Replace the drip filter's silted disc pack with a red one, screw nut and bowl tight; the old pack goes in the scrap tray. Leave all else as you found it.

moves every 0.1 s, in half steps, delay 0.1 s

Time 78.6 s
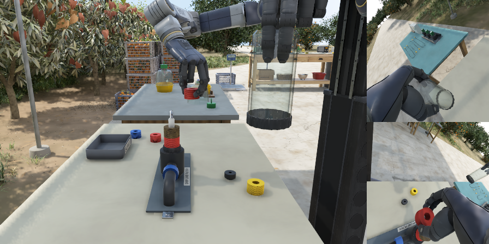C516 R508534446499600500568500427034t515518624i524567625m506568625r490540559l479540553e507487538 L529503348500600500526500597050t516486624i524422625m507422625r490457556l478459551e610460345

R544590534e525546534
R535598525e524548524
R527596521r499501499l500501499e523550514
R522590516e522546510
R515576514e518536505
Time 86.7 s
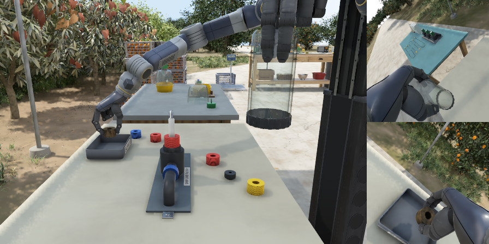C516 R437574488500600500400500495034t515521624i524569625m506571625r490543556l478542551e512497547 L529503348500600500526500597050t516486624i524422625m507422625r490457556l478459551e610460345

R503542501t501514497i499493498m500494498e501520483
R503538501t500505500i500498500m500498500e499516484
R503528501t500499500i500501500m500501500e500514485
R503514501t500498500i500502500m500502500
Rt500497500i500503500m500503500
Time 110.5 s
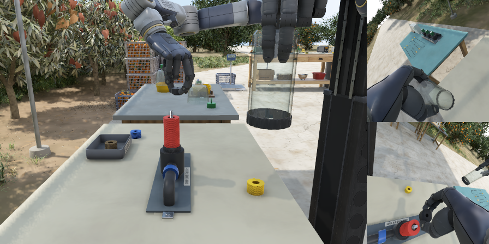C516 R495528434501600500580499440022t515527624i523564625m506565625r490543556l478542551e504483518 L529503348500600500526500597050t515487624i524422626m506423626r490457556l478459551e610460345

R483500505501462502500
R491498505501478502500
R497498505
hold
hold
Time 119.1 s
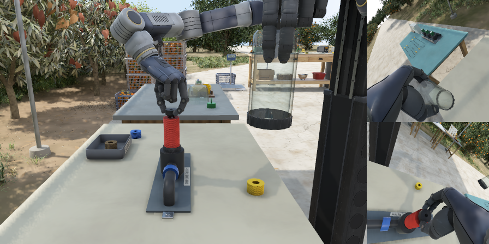C516 R492542434500600501586500448023t515526624i524564625m506564625r490540563l479539557e505488510 L529503348500600500526500597050t515487624i524422626m506423626r490457556l478459551e610460345

R501500502500602500500t501516495i499490497m500491496r500500497l500500498
R501500502498596501500t502519495m499490496r500500497l500500498e507486582
R501500502498586501500t502520494i498490496m499489495l500500498e501448556
R501500502498576501500t502519495i498491497m499490496r500501497l500501498e494398529
R501500502500568500500t502515496i498493498m500492497e497382503
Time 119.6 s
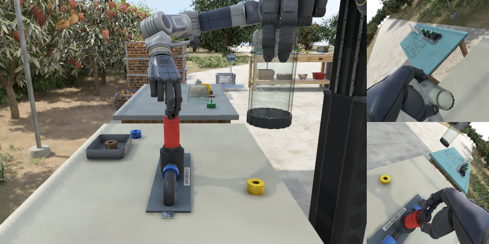C516 R492543434500600500515500401023t514526624i525563625m506564625r491540559l479539553e505484533 L529503348500600500526500597050t515487624i524422626m506423626r490457556l478459551e610459345

R501498504500560500500t502514497l500501499
R501500504500554500500t502516496i498492498r499501499l500501499e504422474
R501500504500550500500t502514497i499493498m500492497e508424458
R503500503499552498500t502515496i499492498r499501499l500501499
R503500503499556498500t502517495i498491497m500491496r500502499
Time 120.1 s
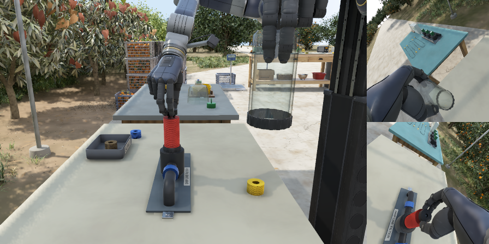C516 R492543434500600501461501408023t514526624i524564625m506565625r490541557l478541551e506457529 L529503348500600500526500597050t515487624i524422626m506423626r490457556l478459551e610460345

R503500503500558500500t502519495i498490497m500490496
R503500501498562501500t503520495i498489497m499489496e496506461
R503500501498578501500t503520494
R501500502500594500500i498490497e498518421
R501500502500602500500e503516411
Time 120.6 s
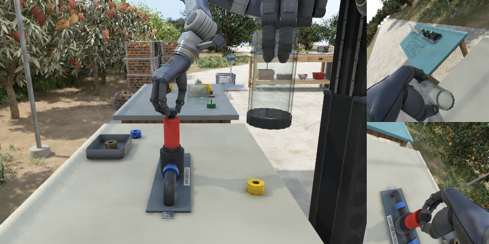C516 R492543434500600500415500447023t514526624i524564625m506565625r490543556l478542551e506455518 L529503348500600500526500597050t515487624i524422626m506423626r490457556l478459551e610460345

R501500502500602500500
R503500501500602500500e512530412
R503500501499602498500
R503500501499602498500e520538423
R503500501499602498500
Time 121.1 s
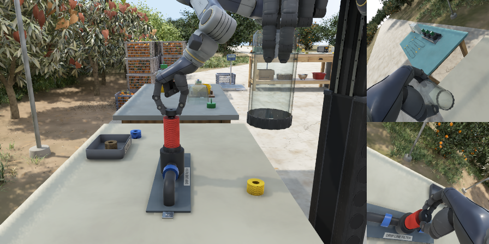C516 R492543434500600500408500539023t514526624i524564625m505564625r490543556l478542551e508462496 L529503348500600500526500597050t515487624i524422626m506423626r490457556l478459551e609460345

R503500501500602500500e524542438
R503500501499598498500t503515496i499493498m500492497
R503500501499574498500t501505499i500497499m500497499
R503500501499546498500t500499500i500501500m500501500
Rt500498500i500502500m500502500
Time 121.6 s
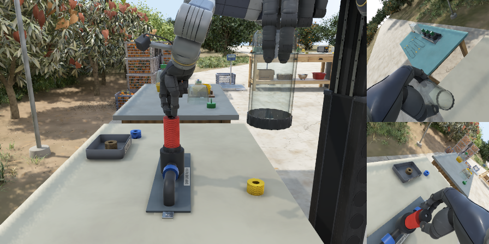C516 R492543434499600501471499596024t514526624i524564625m505565626r490543556l478542551e514472481 L529503348500600500526500597050t515487624i524422626m506423626r490457556l478459551e609460345

R503500501497500499500t500497500i499503500m500503500
R503500501499484498500t500496500i500504500m500503500e501488502
R503498503500468500500t501496500i500507500m500506499r500498504l500498504
R501498504500438500500t501498500r500499503l500499503
R501498504498412501500i500503500m501503500r500498506l501498506
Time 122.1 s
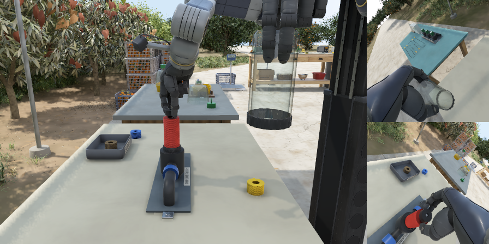C516 R492543434500600500471500596032t513522624i524569625m505569626r490543556l478542551e514471481 L529503348500600500526500597050t515487624i524422626m506423626r490457556l478459551e610460345

R501498504498402501500t501500500m501500500r500499504e478460555
R501500504500400500500r500500504l500500503
R503500503500400500500r500500502l500500502e482464564
R503498503500402500500r500500502l500500502
R503498501500402500500r500500502e487470579
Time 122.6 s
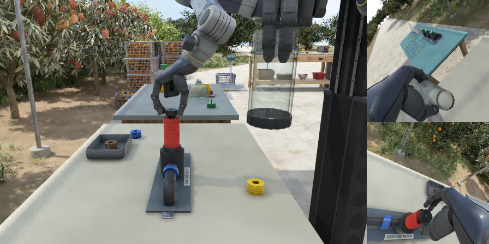C516 R492543434500600500405500532037t515521624i524573625m506573625r490541564l478540558e508461497 L529503348500600500526500597050t515487624i524422626m506423626r490457556l478459551e610460345

R503500501499400498500r500500502
R503498503499400498500r500499501e494486588
R501498504497404499500e500486580
R501498502498420501500
R501498502498436501500e507480529
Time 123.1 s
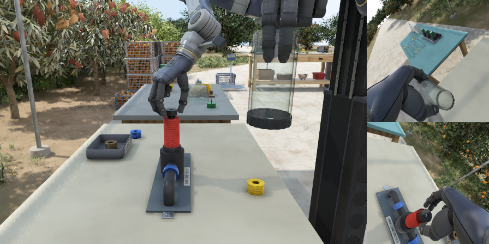C516 R492543434500600501419501441037t515521624i524573625m506573625r490540566l478539559e506455519 L529503348500600500526500597050t515487624i524422626m506423626r490457556l478459551e610460345

R501498502499444498500
R499498503499446498500
R500498500498450501500 Lm500526489
R501498502498452501500e488568542
R501500504500452500500e487600544
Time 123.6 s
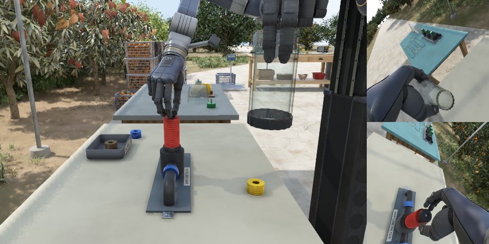C516 R492543434500600501462501408037t515521624i524573625m506573625r490540566l478539559e507453527 L529503347500600500526500597050t516487624i524422626m507423625r490457556l478459551e610460345

R501500504500448500500e492614534
R503498501498438501500e500628519
R503498501498428501500e503620491
R501500504501418502500
R503502503501408502500
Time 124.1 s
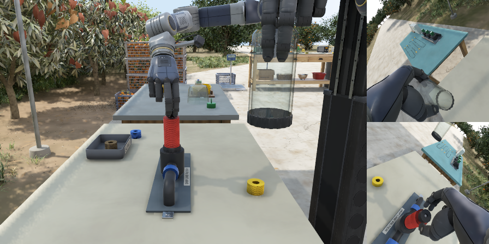C516 R492542434501600500516500401037t515521624i524573625m506573625r490540566l478539559e505484534 L529503348500600500526500597050t516487624i524422626m507423625r490457556l478459551e610460345

R503500501500400500500
R503500501500398500500
R503498501501414502500t500504500i500495500m500496500e503482396
R503496503501442502500
R501496504501468502500t500504500i500494500m500496500
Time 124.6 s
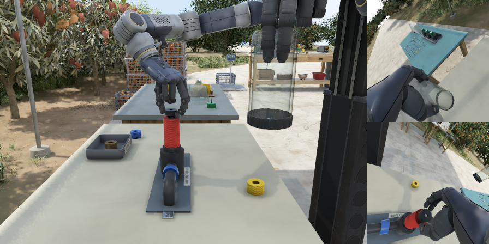C516 R492543434501600500583499444037t515521624i524573625m506573625r490540566l478539559e505488510 L529503348500600500526500597050t516487624i524422626m507423625r490457556l478459551e610460345

R502498506500486500500t500499500i500494500m500496500
Rt500498500i500494500m500496500
Ri500497500m500496500
R501500502i500500499m500496500
Rm500498500
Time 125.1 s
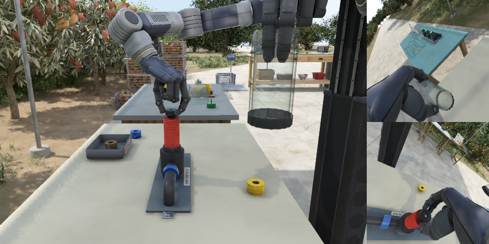C516 R492542434501600500593499463028t515522624i524565626m506565625r490540566l478539559e506487504 L529503348500600500526500597050t516487624i524422626m507423625r490457556l478459551e610460345

Rt501508499i499494499m500497499r500500499
Rt501516497i498490498m500494497r500500497l501500497
Rt502521495i498487497m499491496
R501500504501508502500r500500497
R501500504501522502500t502520494i498486496m499490496r500500497l501500498 Lt506449481
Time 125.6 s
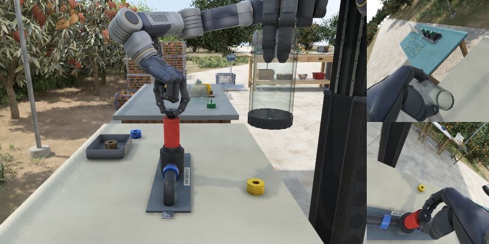C516 R492543434501600500593499463024t515525624i524564626m506564625r490540563l479539557e506487504 L529503348500600500526500597050t516487624i524422626m507423625r490457556l478459551e610460345

R499500504500548500500l501500498e494508554
R499500504498576501500r500500497l500500498
R499500504498594501500l500500498e498508601
R499500504500602500500r500501497l500500498
R501500504500596500500e506478578
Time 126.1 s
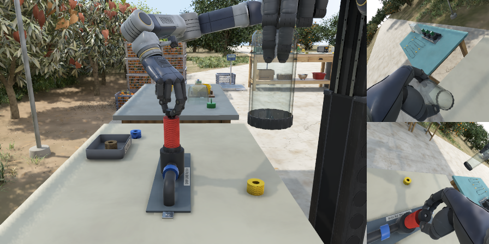C516 R492543434500600500560500420023t515525624i524564626m506563625r490540559l479539554e505488523 L529503348500600500526500597050t517487624i524422626m507423625r490457556l478459551e610460345

R501500502498584501500l500501498e500436554
R503500501498576501500e496392520 Le496504499
R501500504500566500500m500491497r499501499l500501499e499386496
R501500504500556500500
R503500503500550500500e506418467
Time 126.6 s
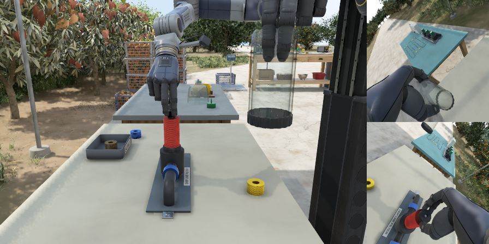C516 R492543434500600500492500400023t514525624i524563626m506563625r491541557l479540552e505469534 L529502348500600500526500597050t517487624i524422626m507423625r490457556l478459551e609460345

R503500503500550500500r500502499l500501499e510420453
R504500505502552499500
R504500505502554499500
R503500503500558500500e499498469
R503500503500562500500t504521494
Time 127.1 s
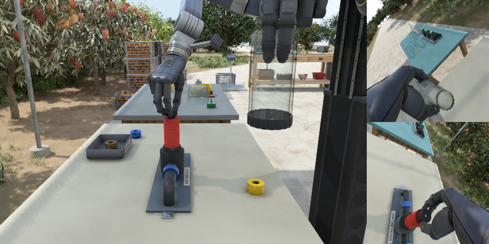C516 R492543434500600501442500419023t514525624i524563626m506563625r490543556l478542551e507452524 L529503347500600500526500597050t517487624i524422626m507423625r490457556l478459551e609460345

R503500503500576500500e496514447
R503500503500592500500e499516425
R503500501500602500500
R503500501499604498500e507526410
R503500501499602498500 Lt503449481m498525490
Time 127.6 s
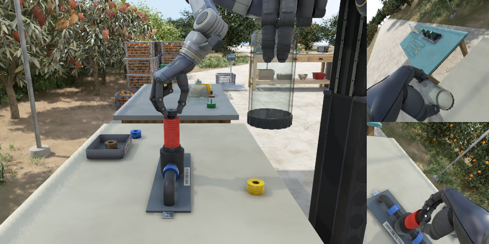C516 R491543434500600500402500482023t514525624i524563626m506563625r490543556l478542551e507455508 L529503348500600500526500597050t517487624i524422626m507423625r490457556l478459551e609460345

R504500501502602499500e517534415
R504500501502602499500
R504500501499602498500t506521494e520546431
R504500501499604498500
R504500501499598498500t505516496i498491497m500493497e524542444
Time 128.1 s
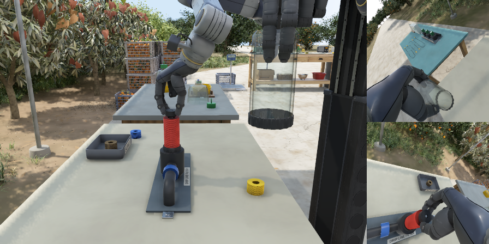C516 R491543434499600500423499563023t513525624i524562626m506563625r490543556l478542551e511464488 L529503348500600500526500597049t517487624i523422626m505423625r490457556l478459551e609460345

R504500501499574498500t501505499i499497499m500497499
R504500499499546498500t499499500i500501500m500501500
Rt499497500i500502500m500501500 Lt502449481
R504500501499500496500t499496500i500503500m500502500
R505500503499484496500t500495500i500504500m500503499
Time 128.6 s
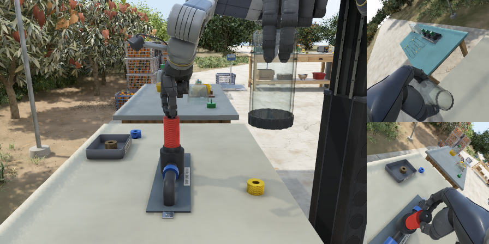C516 R491543434499600501479499598026t513524624i524564626m506567626r490543556l478542550e515471479 L529503348500600500526500597049t517487624i523422626m505423625r490457556l478459551e609460345

R505500503499468498500t501496500i500510499m500507499r500498504l500499503
R503500503500440500500t501499500i500507499r500499503e488474527
R501500504500414500500t501501501i500504500m500503500r500498506l501498506
R501498504499402498500r500500504l501499503e478458557
R503498503499400498500t501501500r500500504
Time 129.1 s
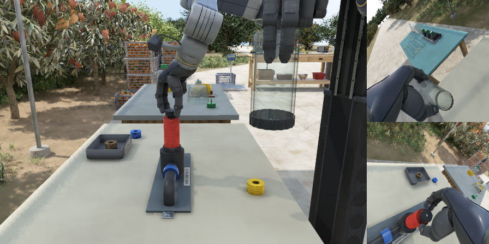C516 R492543434500600500438499579038t514520624i524573625m506574625r490541560l478540554e512466485 L529503347500600500526500597049t515487624i523422626m505423625r490457556l478459551e609460345

R504500505500400500500r500500502l500500502e482460569
R503500503498400501500r500500502
R503498501498402501500r500500502e486472582
R503498503499402498500l500500502e492476580
R503500503499400498500r500499501
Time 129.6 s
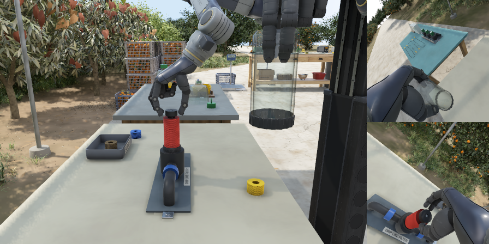C516 R492543434500600500400500494037t515521624i524573626m506573625r490541565l478539558e507456505 L529503348500600500526500597049t515487624i523422626m505423625r490457556l478459551e609460345

R503500501498402501500r500499501e498490580
R501498502498420501500
R501498502499438498500l501500500e507478529
R501498502499446498500
R500498500498448501500e503494516
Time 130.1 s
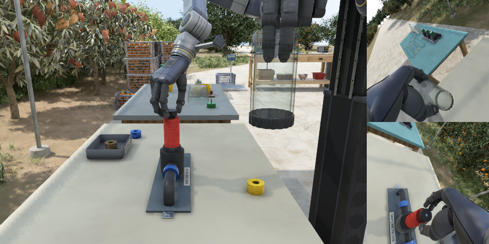C516 R492543434500600501436501423037t515521624i524573626m506573625r490540566l478539559e507451522 L529503348500600500526500597049t515487624i523422626m505423625r490457556l478459551e610460345

R501498502498450501500e493530532
R499498503500454500500e485570545
R499500504500454500500e485602551
R501500504498450501500e490616543
R503498501498440501500e498630520
